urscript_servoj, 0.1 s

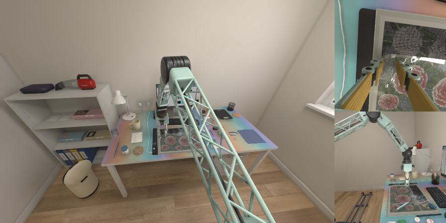R joints -11 59 86 0 36 11, 886 163 775, -4 -1 -100, -1 -100 1, 39. Torso joints 156. Base. Camera 68 201 1605, 83 -9 -55, -10 -99 0
servoj([-0.1886, 1.0362, 1.5069, -0.0007, 0.6356, 0.1999])
rq_move(198)
set_torso([0.156])
set_base([0.000, 0.000, 0.0000])

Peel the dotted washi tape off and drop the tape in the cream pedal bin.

servoj([-0.1888, 1.0429, 1.5038, -0.0017, 0.6339, 0.2004])
rq_move(203)
